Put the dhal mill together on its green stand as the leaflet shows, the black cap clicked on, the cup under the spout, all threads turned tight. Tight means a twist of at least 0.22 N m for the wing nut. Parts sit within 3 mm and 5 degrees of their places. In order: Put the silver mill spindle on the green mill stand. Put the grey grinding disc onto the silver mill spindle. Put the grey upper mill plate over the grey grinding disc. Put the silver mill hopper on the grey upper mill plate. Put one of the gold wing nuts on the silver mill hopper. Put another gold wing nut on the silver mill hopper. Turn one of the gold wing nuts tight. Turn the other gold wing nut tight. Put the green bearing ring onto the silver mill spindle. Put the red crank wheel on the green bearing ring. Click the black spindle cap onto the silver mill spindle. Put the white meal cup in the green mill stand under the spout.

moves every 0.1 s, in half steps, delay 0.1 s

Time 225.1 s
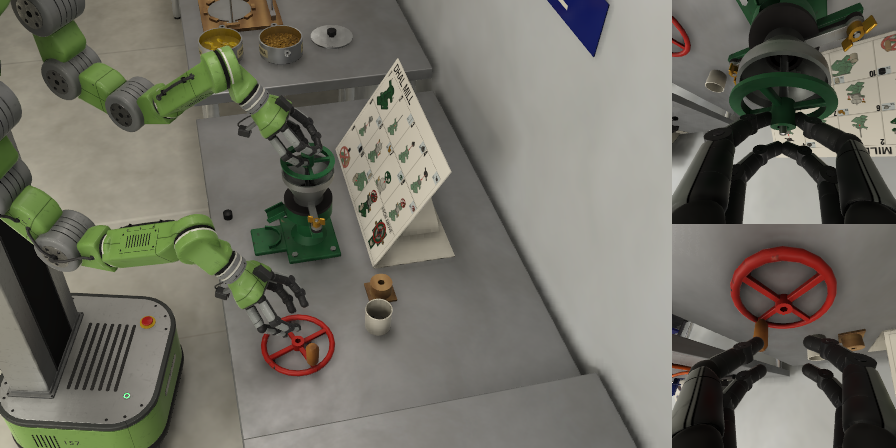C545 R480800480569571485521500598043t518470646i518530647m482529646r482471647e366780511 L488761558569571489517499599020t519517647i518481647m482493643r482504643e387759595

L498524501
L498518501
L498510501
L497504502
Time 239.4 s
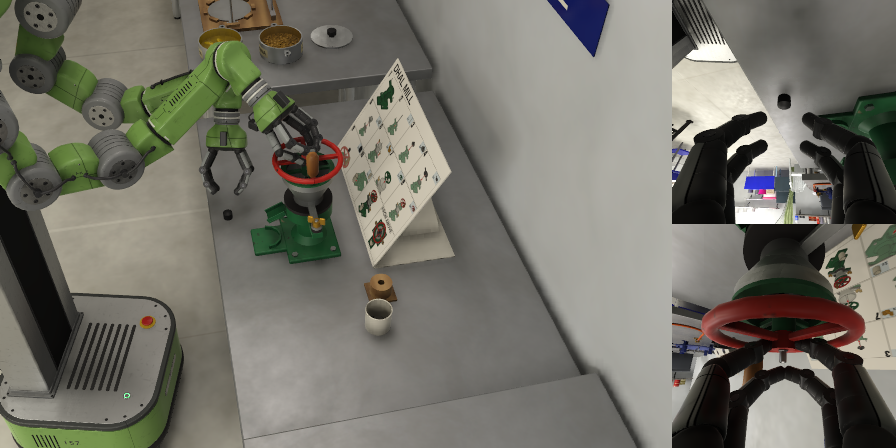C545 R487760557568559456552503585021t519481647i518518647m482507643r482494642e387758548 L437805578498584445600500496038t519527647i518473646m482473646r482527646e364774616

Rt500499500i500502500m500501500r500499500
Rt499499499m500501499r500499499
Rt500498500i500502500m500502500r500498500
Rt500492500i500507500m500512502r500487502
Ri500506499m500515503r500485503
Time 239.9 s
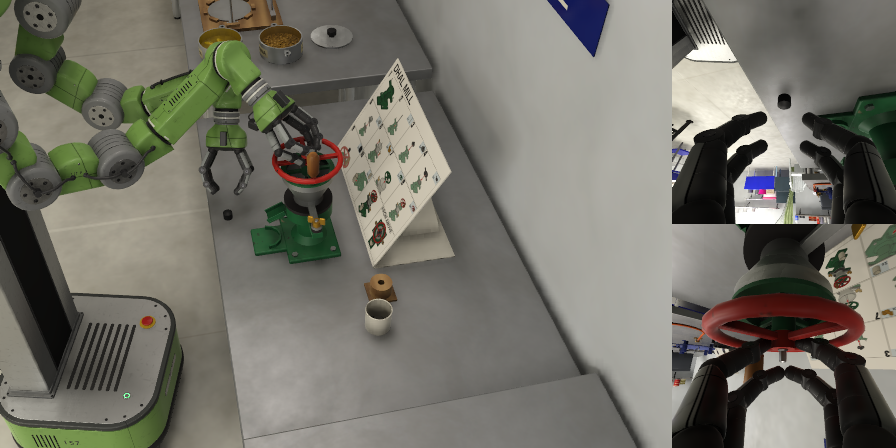C545 R487760557568559456552503585026t519479646i518521647m482509642r482492642e387758548 L437805578498584445600500496038t519527647i518473646m482473646r482527646e364774616

Rt500496500i500504499m500514503r500486503
Rt500501500i500501500r500491502
Rt500501500m500505502r500495502
hold
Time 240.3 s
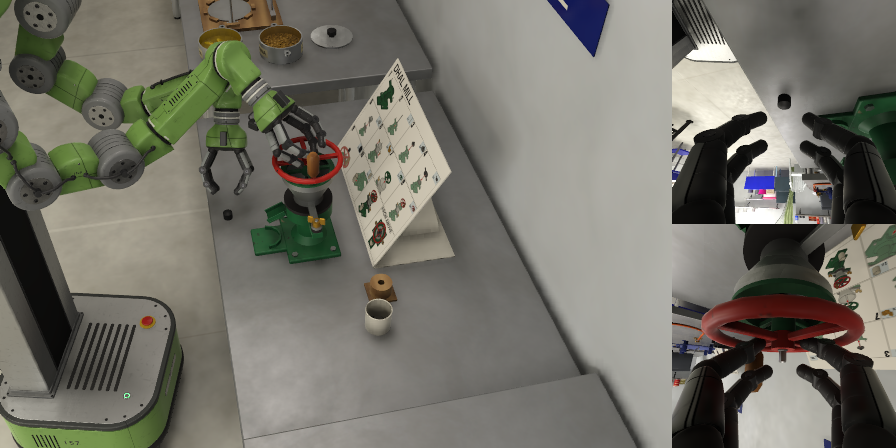C545 R487760557568559456552503585036t519474646i518526647m482525646r482475646e387758548 L437805578498584445600500496038t519527647i518473646m482473646r482527646e364774616

hold
R496488498r500499500 L498504494497500500500
R493476501 L497512487496500501500
R488454504 L497522480493500501500
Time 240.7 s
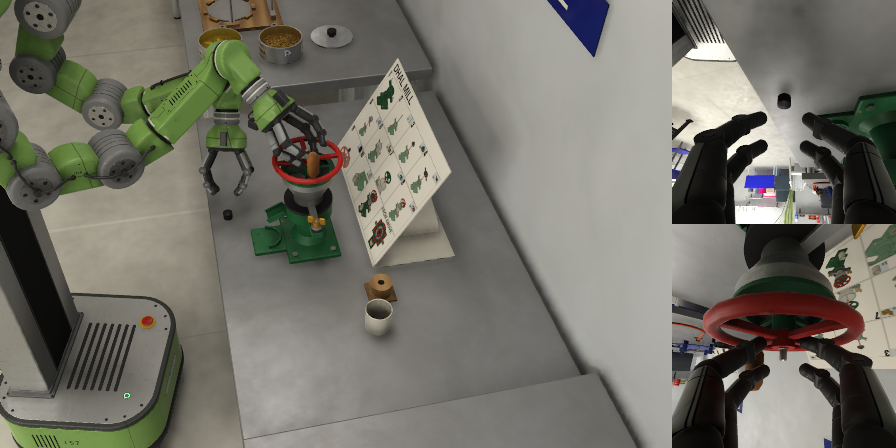C545 R486758557568559456552503585036t519474646i518526647m482526647r482474647e387757548 L437806576497583444600500496038t519527647i518473646m482473646r482527646e364775616

R483438508 L497528474492500499500
R480428503500498500500 L495534474490500500500
R477428490500496500500t500497500i500503500m500503500r500497500 L495536478492500499500
R478440459502492499500t500492500i500509500m500509500r500492500 L496534482493500498500
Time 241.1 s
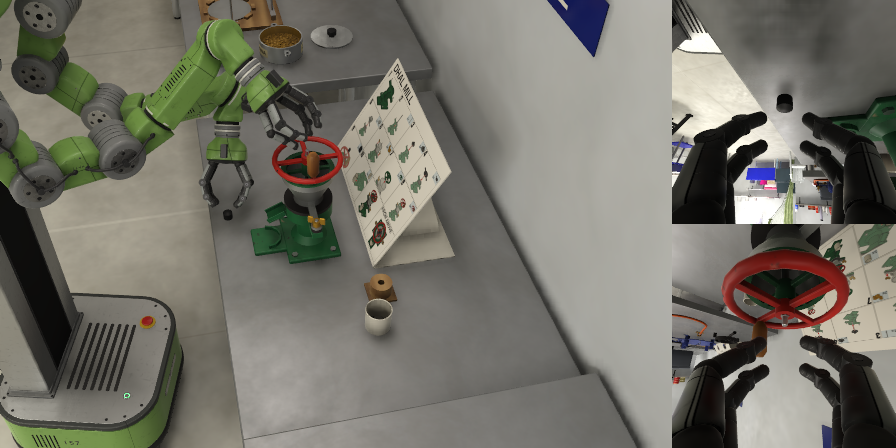C545 R483745558569559457551503586037t519473646i518526647m482526647r482473646e388752550 L437813572497579439600500496038t519527647i518473646m482473646r482527646e363778616

R482454428502488499500t500487500i500514500m500514500r500486500 L499530488496500498500
R487470406502484499500t500485500i500516500m500516500r500484500 L497524492
R491480398500482497500 L498516497t500497500i500502500m500502500r500498500
R496494404500480497500r500494500 L499506498t500491500i500508500m500508500r500492500
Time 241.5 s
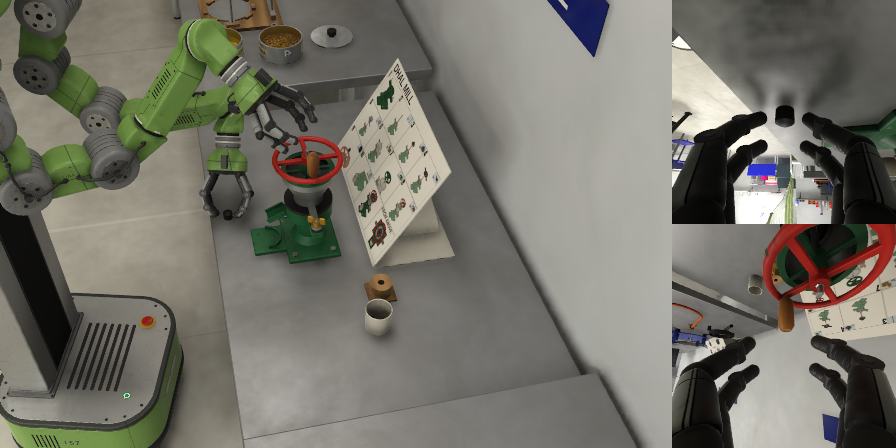C545 R481738542574558466541502591069t519457647i518542647m482542647r482458647e385755539 L436818570497578437600500495038t519527647i518473646m482473646r482527646e362780616

R502506412499482498500 Lt500488500i500512500m500511500r500489500
R510524419500482500500 Lt500488500m500511500r500489500
R515542422500480500500 Lt500495499i500513499m500504500r500491500
R523562426500478497500 L500504500500500500500t500496500i500507499m500504500r500496500
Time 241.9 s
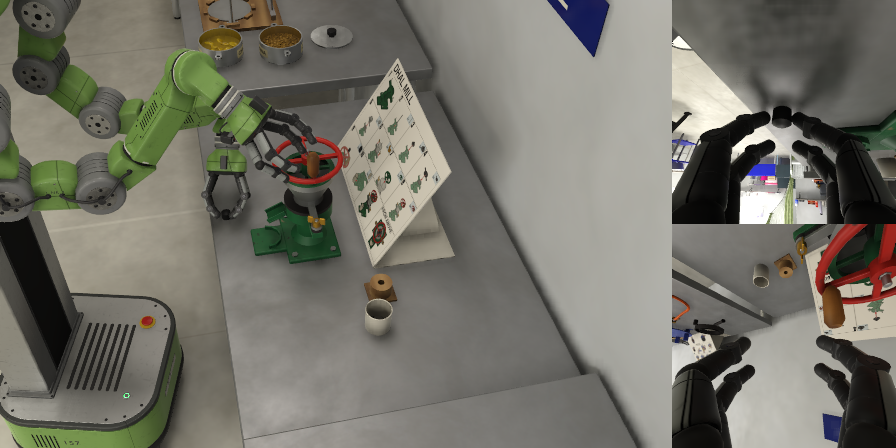C545 R482742525578558476528502596073t519456647i518544647m482544647r482456647e382761528 L436817570497578437600500496020t519514647i518477648m482484646r482515646e362780616

R528574429500478497500 Li500508499m500504500r500497500
R532586434500478497500 Li500508499
R533592441500478497500 Lt500497498i500509497m500504498r500495498
R535596447500478497500 Lt500491496i500518494m500511495r500487495
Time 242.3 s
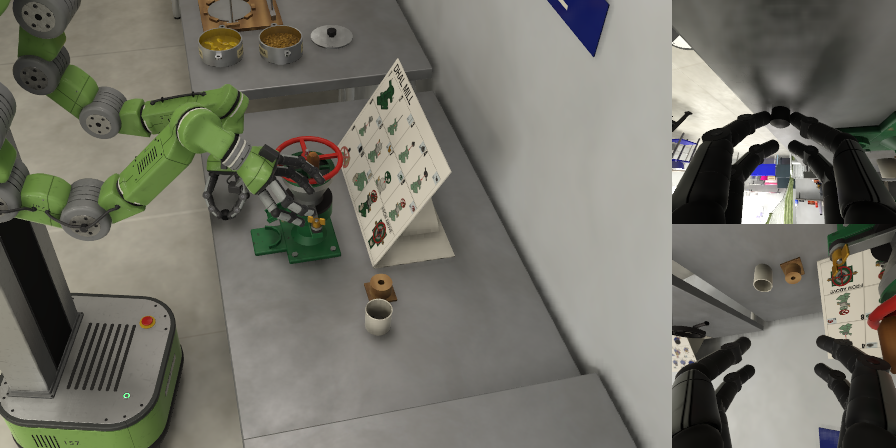C545 R489759512582557489512501599073t519456647i518544647m482545647r482456647e377770518 L436817570497578437600500496019t519513647i518478648m482488646r482512646e362780616

R536598449502480499500 Lt500486493i500526489m500517491r500481491
R537598450502480499500 Li500526490m500516493r500484492
R537598450500478497500 Li500525490m500513494
R537598450500478497500 Lt500486494i500526490m500514494r500486493
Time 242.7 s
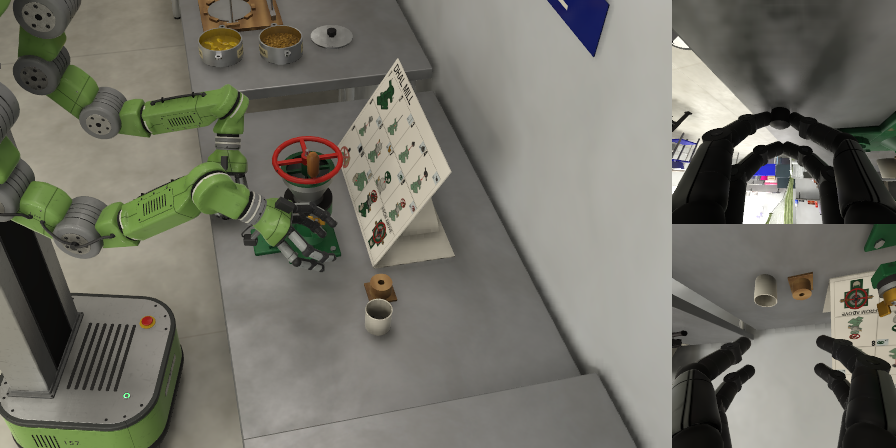C545 R497779502583556502497500600073t519456647i518544647m482545647r482456647e376775512 L436818570497578437600500496015t519511646i518480647m482494643r482505643e362780616

R536598449500480497500 Lm500514493
R536596452500480497500
R534590456500480497500 Li500525490m500513493r500487493
R527570466500484497500 Lt500487494i500524491m500512494r500488494
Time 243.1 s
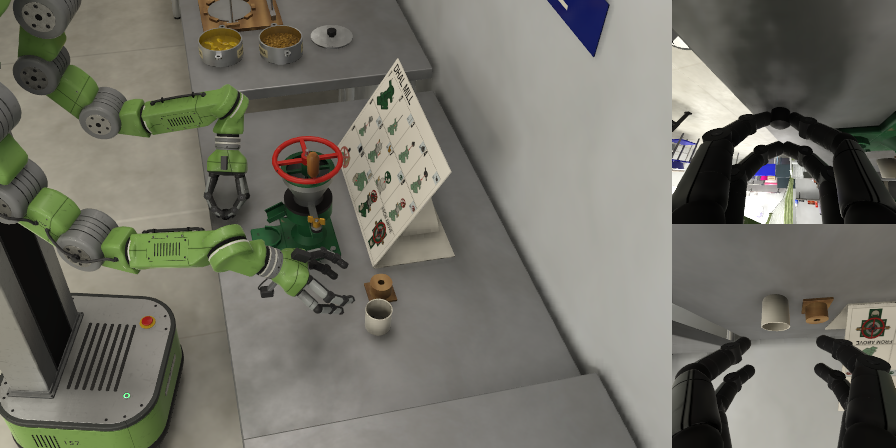C545 R505798492582555514483500599073t519456647i518544647m482545647r482456647e380776506 L436818570497578437600500496015t519511646i518480647m482494643r482505643e362780616

R517546479502490499500 Li500523491
R507522492500496500500 Lt500488495i500523492m500511495r500489495
R502506499 Li500522492m500510495
hold
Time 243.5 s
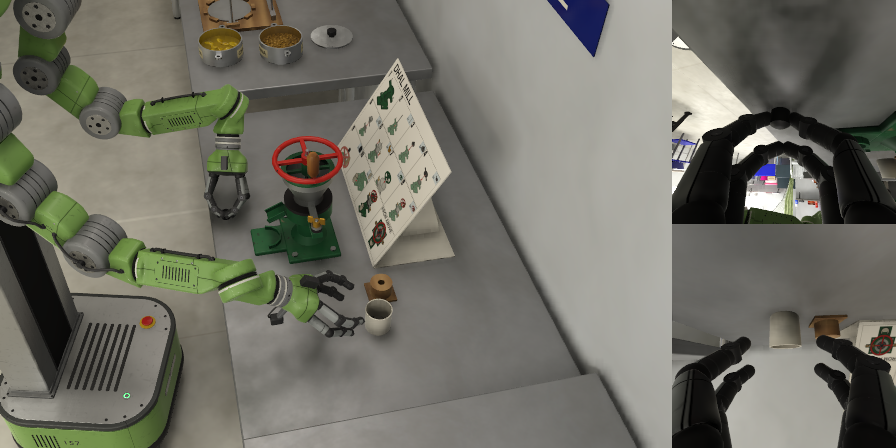C545 R507805489582554518479500598073t519456647i518544647m482545647r482456647e383776503 L436818570497578437600500496015t519511646i518480647m482494643r482505643e362780616

hold
Lt500488495i500521493m500509496r500490496
Lt500489495i500520493
R500498503 Lm500508496r500491496
R501500504 Li500519493
R501500504 Lt500490496i500519494m500507497r500492496
Li500518494
